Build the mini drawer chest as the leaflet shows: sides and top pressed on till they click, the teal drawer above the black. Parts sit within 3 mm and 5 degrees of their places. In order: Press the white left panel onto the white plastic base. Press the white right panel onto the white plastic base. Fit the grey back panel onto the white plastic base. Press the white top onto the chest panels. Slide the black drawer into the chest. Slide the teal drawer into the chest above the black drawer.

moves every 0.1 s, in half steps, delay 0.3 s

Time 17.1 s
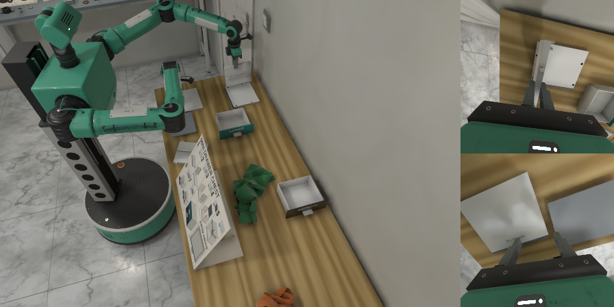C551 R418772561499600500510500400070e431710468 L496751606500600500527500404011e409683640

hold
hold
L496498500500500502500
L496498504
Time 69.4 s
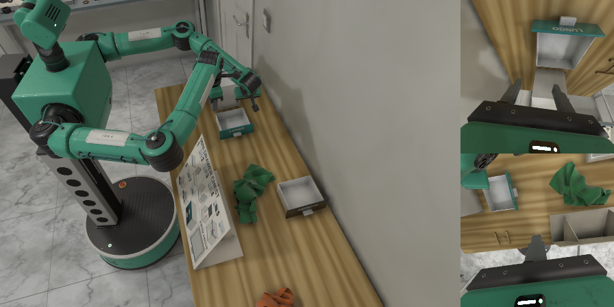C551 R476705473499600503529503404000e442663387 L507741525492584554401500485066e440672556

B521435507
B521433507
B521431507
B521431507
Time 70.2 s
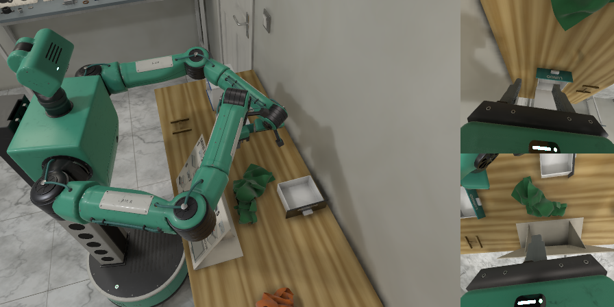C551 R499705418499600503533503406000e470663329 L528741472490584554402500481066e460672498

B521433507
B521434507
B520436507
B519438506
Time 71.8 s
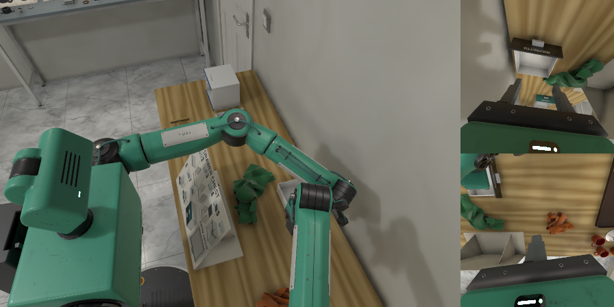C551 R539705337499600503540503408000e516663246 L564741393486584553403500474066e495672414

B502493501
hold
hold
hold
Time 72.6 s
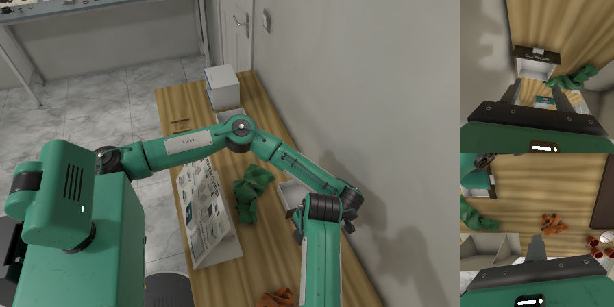C551 R541705333499600503540503408000e519663241 L566741389486584553403500474066e497672409

L497566512
L499588514
L499600514e505560477
L499598514
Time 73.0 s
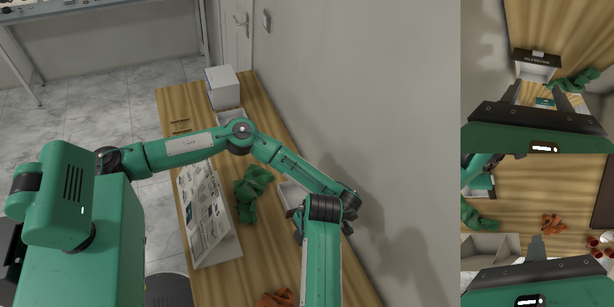C551 R541705333499600503540503408000e519663241 L566747390486584553404500474066e497675409

L499592514
L497584514
L495562515
L495538515
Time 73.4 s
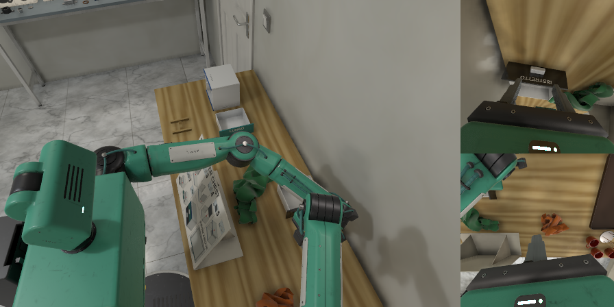C551 R541705333499600503540503408000e519663241 L566772393485584553404500474066e497690405

L494522511
L494512507
hold
hold
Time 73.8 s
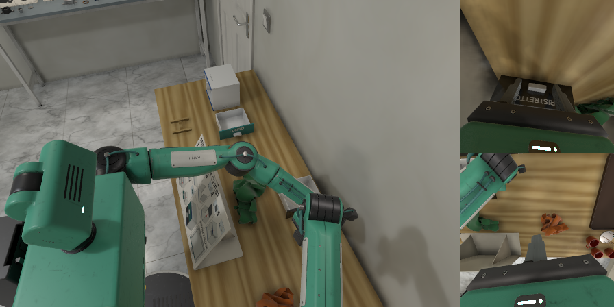C551 R541705333499600503540503408000e519663241 L566782396486584553403500474066e497697404

hold
L498498502500500500460
L498498502500500500460
L496498499500500500460
L496496499500500500460
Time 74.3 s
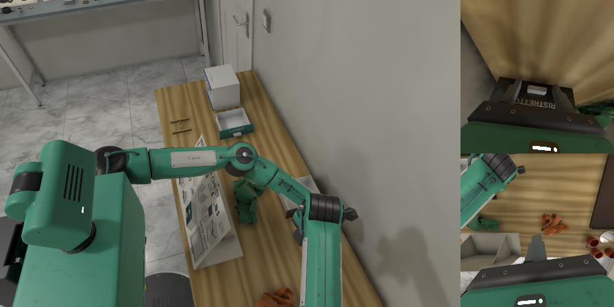C551 R541705333499600503540503408000e519663241 L566783397486584553403500474066e496697404

L498496500500500500490
L498496502500500500490
R500498502500502500500 L496494499502500500490
R503498507500506500500 L494486499
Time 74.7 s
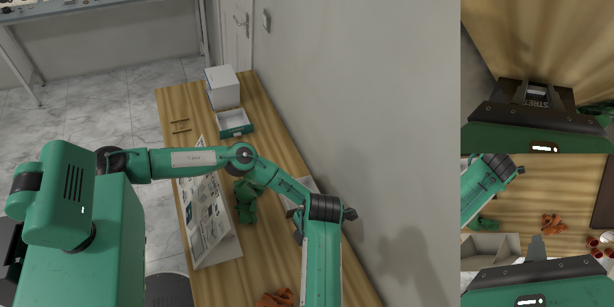C551 R541705333499600503540503408000e519663241 L566783397486584553403500474039e496698404

R509498514500512500500 L486470497500502500500e499476514
R516498522500518500500 L470448496500506500500e498456538
R520500529498524500500 L453428490500514500500e494442556
R523500534498528498500 L435414486500520500500e485434568
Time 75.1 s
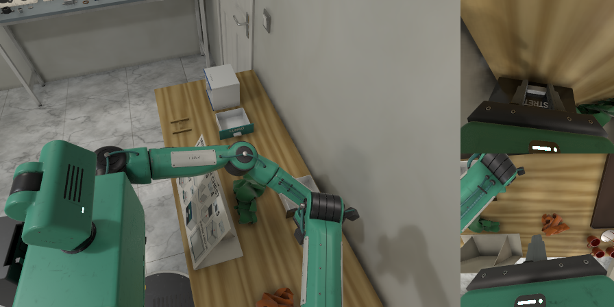C551 R542705334499600503537503407000e519663242 L565781396486584553403500474039e496697405

R525500536500528498500 L424408484502528500500e477428571
R527502535500528500500 L420406483502538502500
R528506533498530500500 L420410481502546502500
R528508533498530498500 L422418481502554502500e463430557
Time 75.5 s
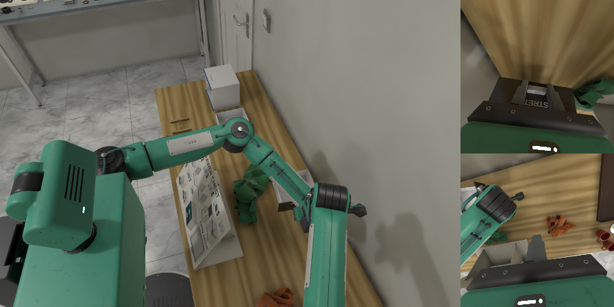C551 R548705342500600502516502401000e520662251 L552763394495584555400501490039e492679423

R528510533500528498500 L426428484502560502500e463436549
R526514532500528500500 L432436485502562502500
R526518532500528500500 L441446487502564502500
R528520533500530498500 L450454487502564500500
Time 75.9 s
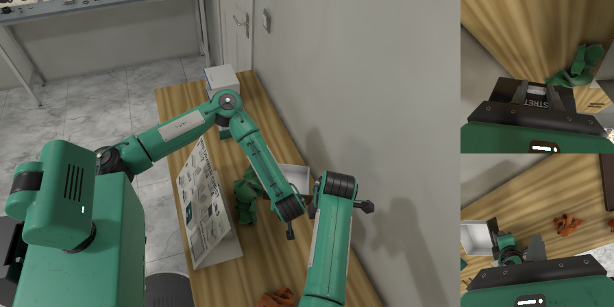C551 R555707349500600501494501400000e520662261 L536746390517583552405500531039e484664436

R528524533500530498500 L455462488500564500500
R526528532500528500500 L461466490500562500500e447474548
R526532532498526500500 L469470491502562500500
R524534530498526500500 L473476490502564500500
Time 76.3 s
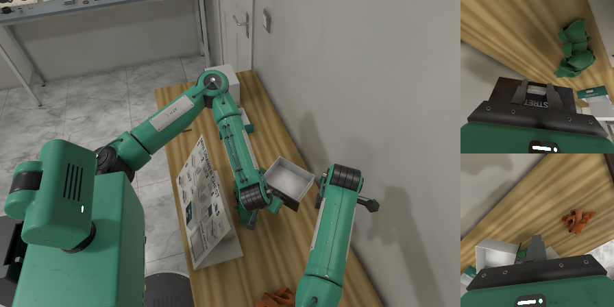C551 R561712356500600501474501403000e520664269 L525736388537583541427500568039e476657445

R523538527500526498500 L481480494500564500500
R523540525500524498500 L489482496500562500500
R522538523500522500500 L498484498500562500500
R516536520500520500500 L512486501500564500500e439502538
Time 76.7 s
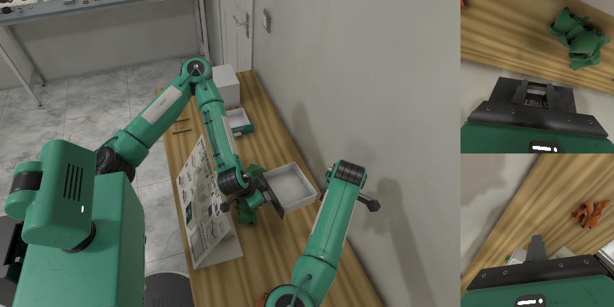C551 R568720364500600500452500412000e518669284 L519731386553584515474500596039e459653460

R511530515500514498500 L527490506500558500500e453498527
R507516508500510498500 L543492511500550498500e472500514
R504508501 L546494512500540498500
L539494510500526498500
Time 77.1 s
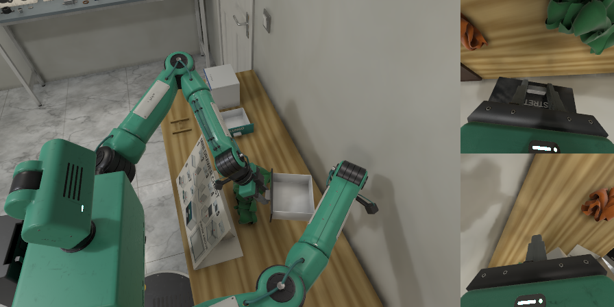C551 R571728369499600500441499419000e515673293 L520728386553584491516500599039e448653467

L525494505500514498500
hold
L500496498
hold
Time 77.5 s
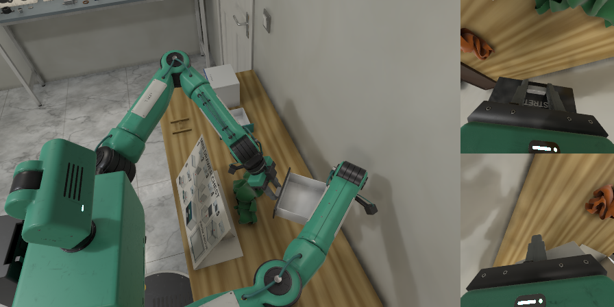C551 R573730370500600500438500421000e514674296 L530728389550584478541500591039e444653469

hold
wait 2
R495498493 L497498495
L497498493
hold
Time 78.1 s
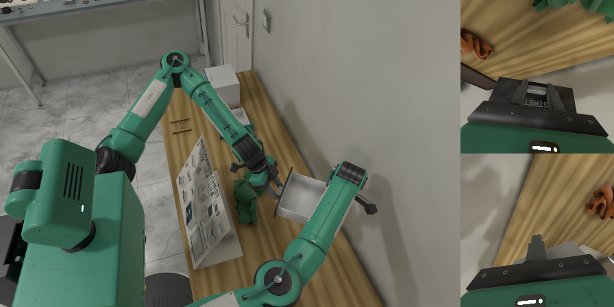C551 R573730370500600500438500421000e514674296 L530728389550584477542500591039e445653469

hold
hold
hold
L498496498 B501504504
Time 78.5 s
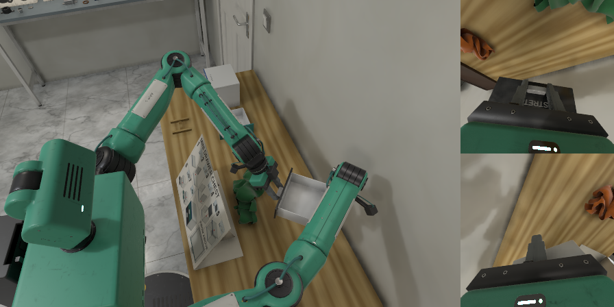C551 R573730369500600500438500421000e515674295 L530728389550584477542500591039e445653469

B503512512
B505521520
B506530527
B507538535
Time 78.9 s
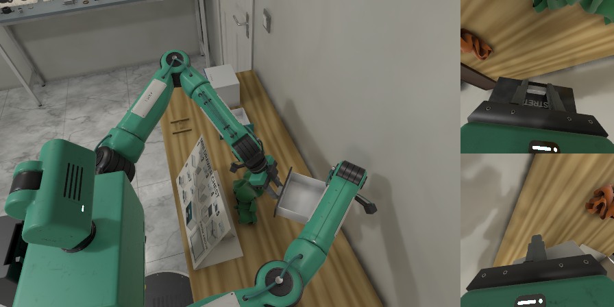C551 R572730372500600500439500421000e515674296 L530728391550584478541499591039e444653469

B509545542
B510551548
B510556552
B510560556
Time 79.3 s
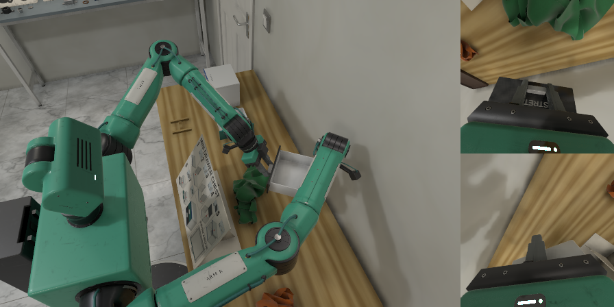C551 R565730409500600500448500414000e516674329 L521728423552584484531499595039e426653493

B511563560
B512565562
B512566563
B511566562
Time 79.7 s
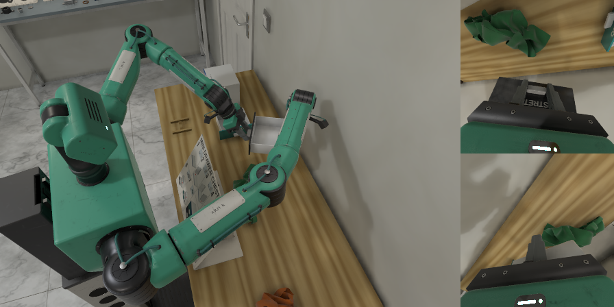C551 R546730464500600500464500407000e512674376 L500728470554584493514500599039e395653522

B511565560
B511561557
B510557554
B509553550
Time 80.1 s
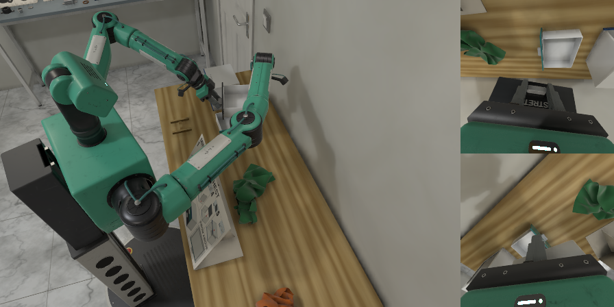C551 R515730520500600500482500402000e498674427 L468728518554584503495500600039e355653548

B509547544
B508539537
B507531530
B505523523
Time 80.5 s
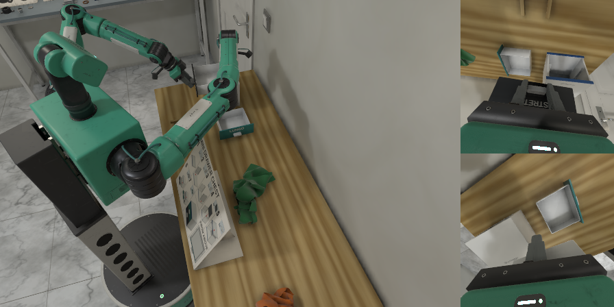C551 R481730560500600500497500400000e480674465 L436728551554584511480500598039e320653563

B503515515
B501507506
hold
hold
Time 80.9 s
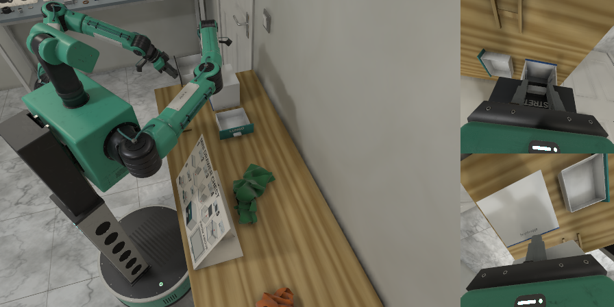C551 R465730576500600500504500400000e471674480 L420728564553584515473500596039e306653568

hold
hold
hold
hold
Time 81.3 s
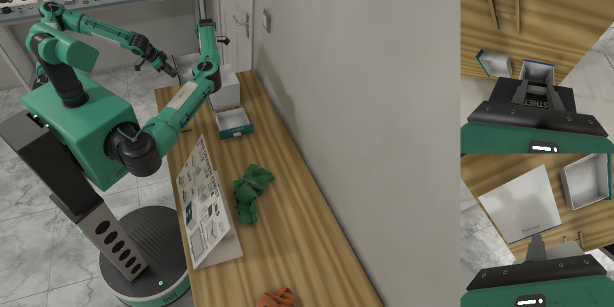C551 R464730577500600500505500400000e469674483 L419728564552584515473499596039e303653569

hold
hold
hold
R501498502 L496510498
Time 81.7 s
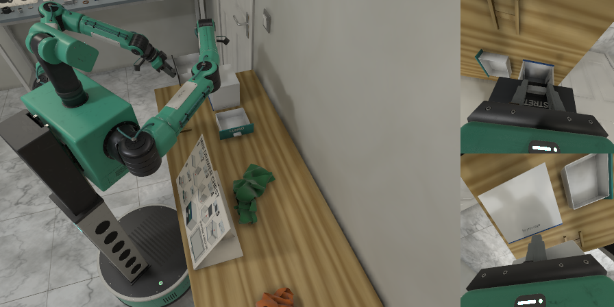C551 R464730577500600500505500400000e468674483 L419728564552584515472500596039e302653569

R504498505 L493528500
R506498508 L491552504
R507498510 L491574504
R505498506 L494590502
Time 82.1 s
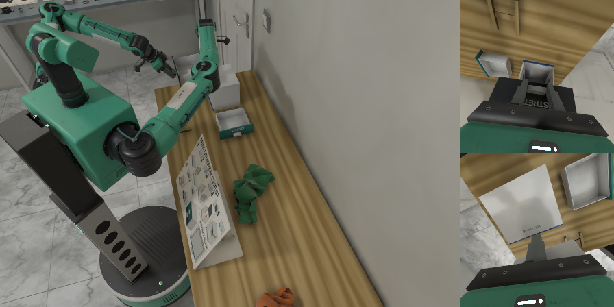C551 R464730578500600500505500400000e467674484 L419730564552584515473500596039e302654569

L496598501
R502496496 L494602499
L496602498
L497596500
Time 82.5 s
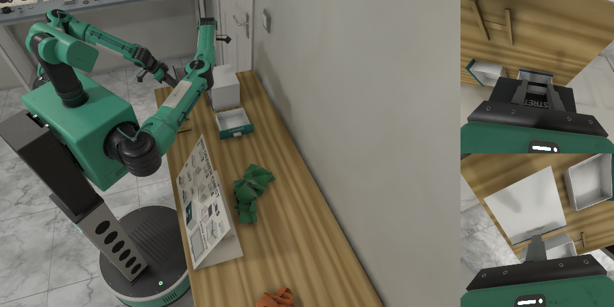C551 R465730581500600500505500400000e461675486 L417748566552584515473500596039e304662571

L496584498
L498560497500500497500
L499536498
L499516498
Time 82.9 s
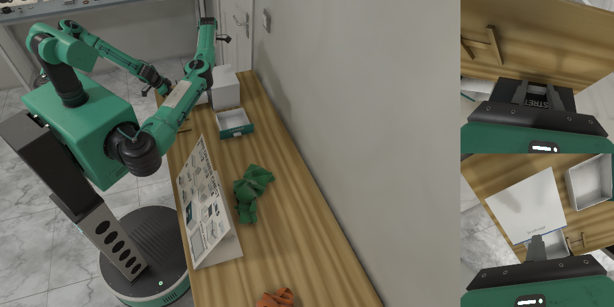C551 R466730581500600500505500400000e461675487 L416772566552584515473500596039e309678573

hold
hold
hold
L500496497
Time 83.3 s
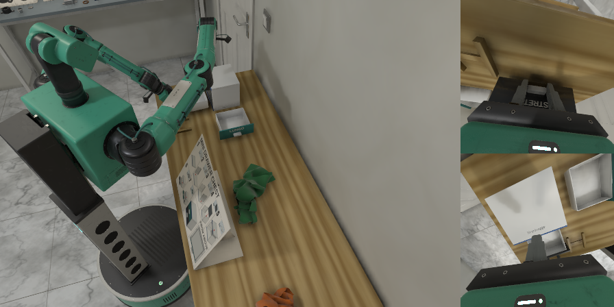C551 R466730581500600500505500400000e461675487 L416778566553583515473500596039e310682573

hold
R497498492 L500494497
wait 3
L507498502
L513498508500502500500
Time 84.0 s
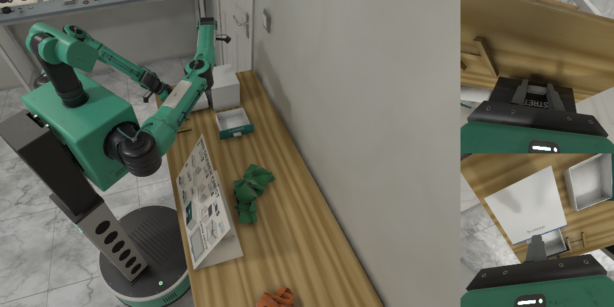C551 R465730581500600500505500400000e461675487 L416778566553583515473500596039e309681573

L519498508
L522496506502502499500
L521498504
L518500504
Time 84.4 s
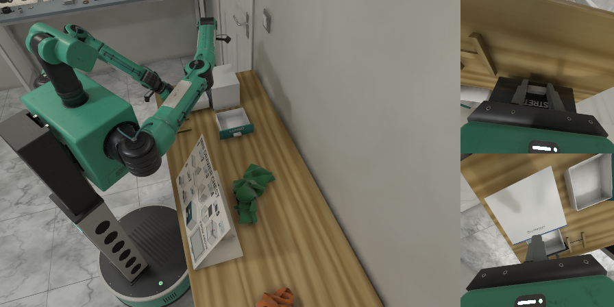C551 R465730581500600500505500400000e461675487 L418778568553584514473500596039e311681573

L510506500500500500500
L503510498
R500498493 L504508499
L511504502
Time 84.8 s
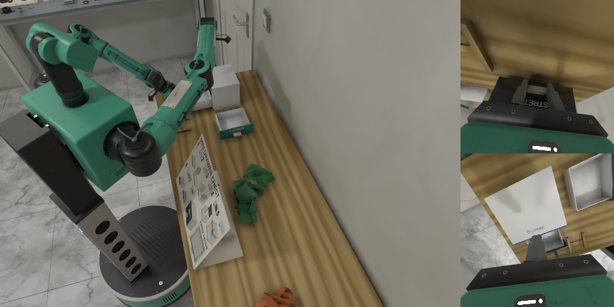C551 R465730581500600500505500400000e461675487 L422779569553584514474500597039e316681574

L517500502
L521498502
L521496502
L517494502
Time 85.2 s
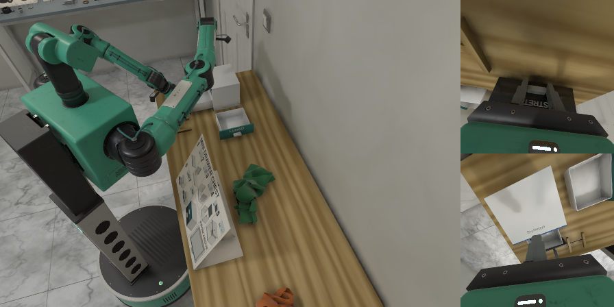C551 R465730581500600500505500400000e462675486 L424780570554583514474500597039e319682574

L510496500501500502500
hold
hold
hold
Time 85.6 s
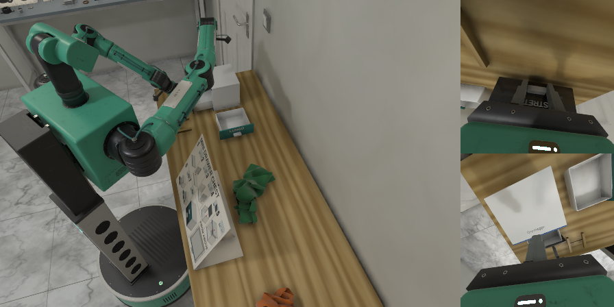C551 R465730581500600500505500400000e461675486 L428780571553584514474500597039e322681574

hold
L499498498
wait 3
L513498500
L529498506
L552498509e560490500
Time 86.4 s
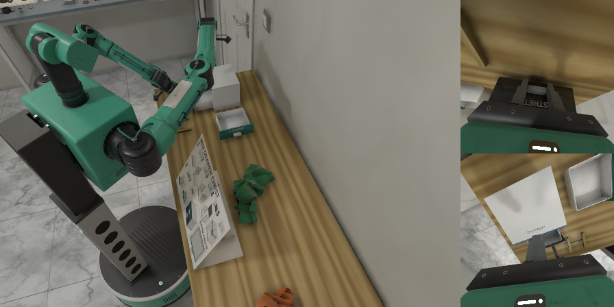C551 R465730581500600500505500400000e461675486 L428780571553584514474500597039e322681574

L568498514
L576496518
L572496516
L556498511
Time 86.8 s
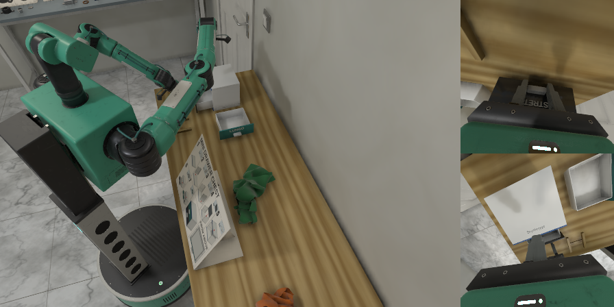C551 R465730581500600500505500400000e461675486 L436780573553584514474500597039e334680574

L536498508
L517498502
hold
hold
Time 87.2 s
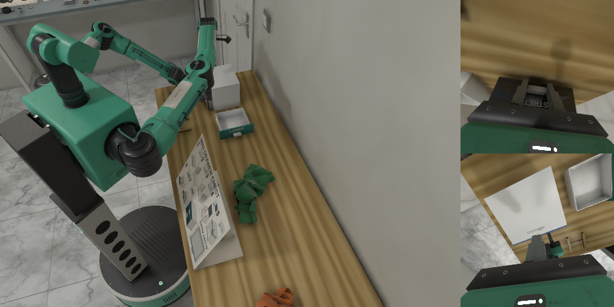C551 R465730581500600500505500400000e461675486 L449780576553584514474500597039e344679573

R500498493500498500540 L500498497501500502511
R500498493500498500540
R501498494501500502540
R501498494501500502540 L499498498502500499500
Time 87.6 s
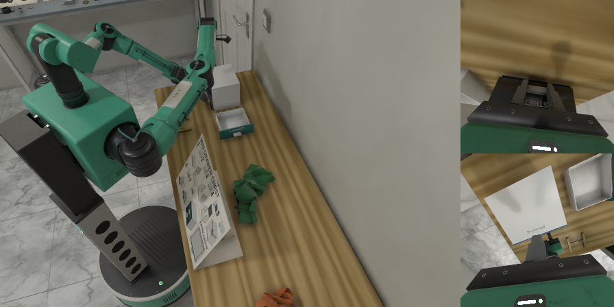C551 R465730581500600500505500400000e461675486 L452780577553584514474500597039e347679572

R500498493500500500526
hold
R500496493500502500500
R504496479501508502500 L503498498
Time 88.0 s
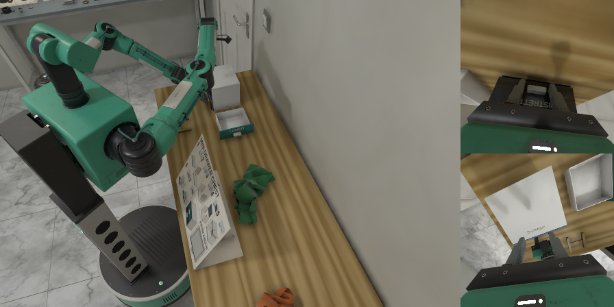C551 R465730581500600500506500400067e462675486 L452780577553584514474500597050e347679572

R513498460502516506500 L506498498
R525500434502528513500 L510498497
R534500409502540519500 L512496499
R538502391504550522500 L514496499
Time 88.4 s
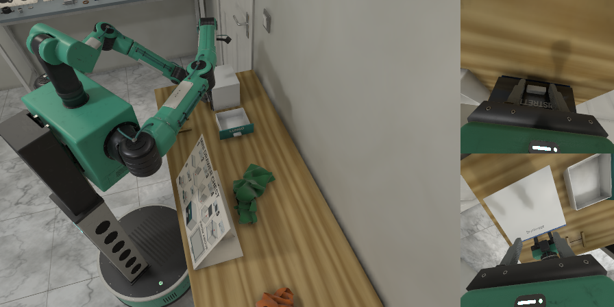C551 R466730578499600500501500400066e470675482 L452780577553584514474500597050e347679572

R539508386507554522500 L514498499
R541516384507554522500 L507498500
R542524386508554521500 L502496499
R543534390511554522500 L492494496
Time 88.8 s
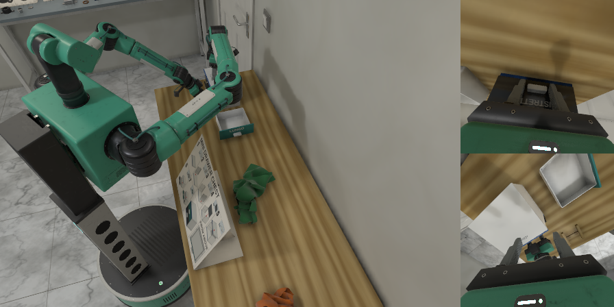C551 R473731559486599506469502405066e499678458 L455780578553584514474500597050e350679571

R542542396513552520500 L482490493
R540552400512550516500 L471488494500500503500
R538562404512546513500e529534366 L466486498498500507500
R537572410516544511500e517532372 L471490504497500510500
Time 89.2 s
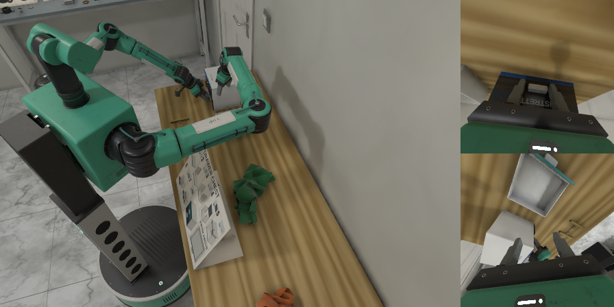C551 R483738535476595522434501425066e516686426 L455779578553584514474500597050e348678572

R537576417516542511500 L480494507497500510500e500494500
R533576428513536508500 L489498506498500507500e496508501
R526570438511530504500 L494498505499500506500e498514501
R516552455508522504500
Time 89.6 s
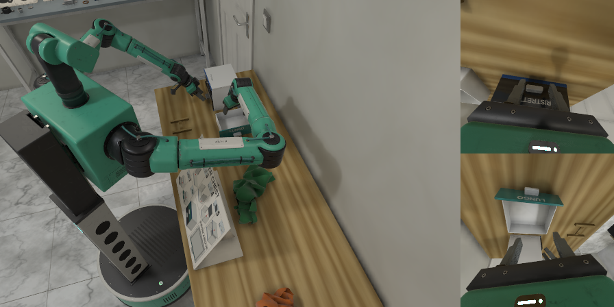C551 R491750517478590539414501449066e521691404 L449777578549586513474500597050e346675572

R511534472507514502500
R505516486 L499500498
R499502496500502500500
hold
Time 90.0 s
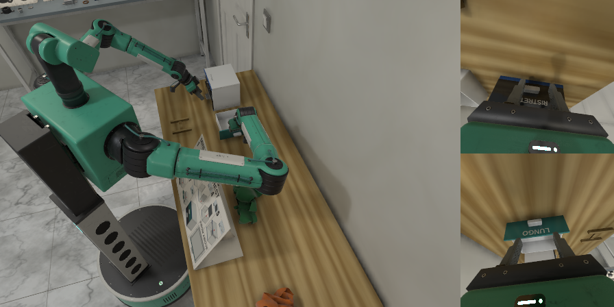C551 R497766503484584552404499472066e519697383 L448777579545588513474499597050e345676573

hold
hold
hold
R498498501 L497498500
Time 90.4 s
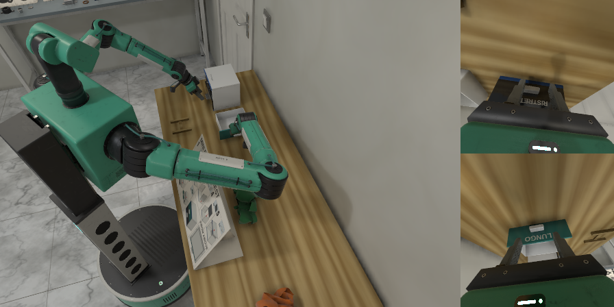C551 R498767502485584552404499474066e519698383 L448777579545588513474499597050e345676573

R496498505 L496498501
R496498505
hold
hold
hold
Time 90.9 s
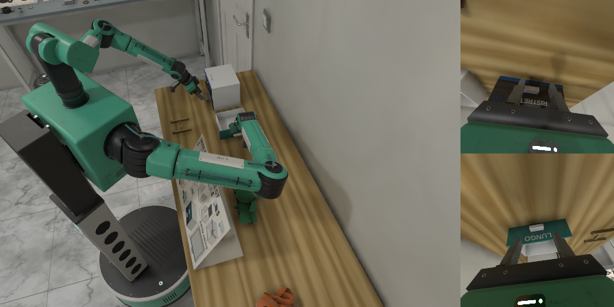C551 R498767502485584552404499474066e519698384 L448777579545588513474499597050e345676573

R498514504
R494530509
R492544516
R494550519500502497500
R493544518
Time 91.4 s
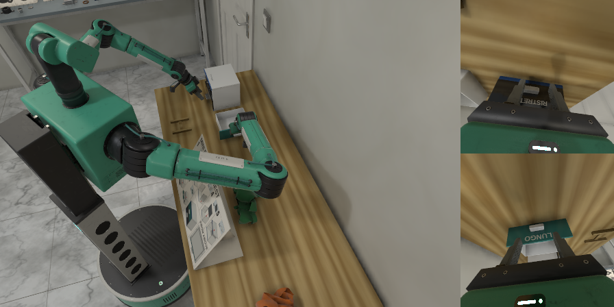C551 R498770503485584552404499474066e519700385 L448777579545588513474499597050e345676573

R494528512
R495516506
R498508504
hold
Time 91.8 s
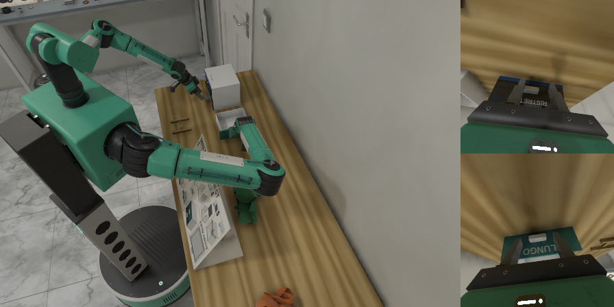C551 R496780507486584552403500474066e518705390 L448777579545588513474499597050e345676573

hold
R497498500
hold
R497498500500500500460
